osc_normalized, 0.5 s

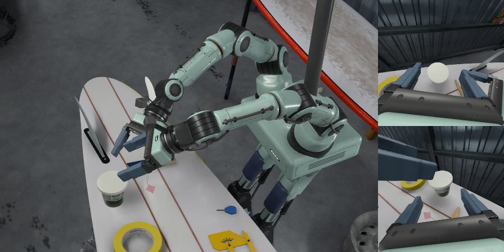R 627 181 1100, 70 54 -47, 62 -79 0, 94. L 658 247 1168, 75 -34 -57, -43 -90 -2, 94. Camera 889 1076 2061, -32 -67 -67, -92 39 5

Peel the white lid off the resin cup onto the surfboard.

[0.093, 0.078, -0.138, 0.154, -0.196, 0.003, -1.00, 0.059, -0.021, -0.080, 0.018, 0.029, 0.000, -1.00]
